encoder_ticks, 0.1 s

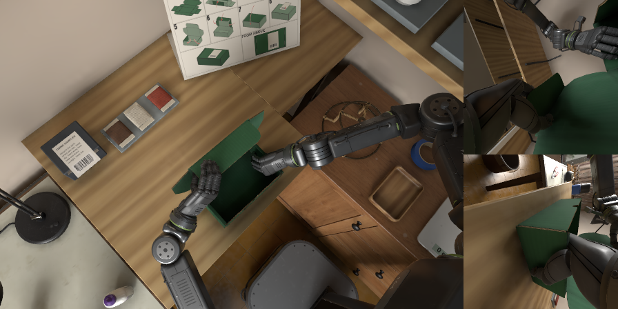R joints 71 52 -98 109 43 -31 -25, 537 -133 20, 66 -13 -74, 3 99 -15, 4, tips 14 28 104, 20 45 105, 4 44 105, -10 43 101, -22 44 91. L joints 34 20 -25 80 133 -53 -147, 600 35 193, 73 -69 -2, 56 61 -56, 27, tips 17 -24 103, 16 -64 105, 3 -62 105, -11 -59 102, -23 -61 92. Torso joints 799. Base. Camera 442 169 943, 17 -26 -95, -72 -69 6
2860,2638,936,3291,2537,1699,1759,4,14,28,104,20,45,105,4,44,105,-10,43,101,-22,44,91,2429,2271,1768,2954,3562,1443,374,27,17,-24,103,16,-64,105,3,-62,105,-11,-59,102,-23,-61,92,799,0,0,2048

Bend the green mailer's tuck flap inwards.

2849,2637,935,3282,2523,1712,1758,0,16,56,91,17,32,99,4,36,101,-10,42,100,-23,43,91,2412,2199,1840,2885,3539,1326,167,35,13,-15,104,17,-63,105,3,-64,105,-11,-59,102,-23,-61,92,798,0,0,2048
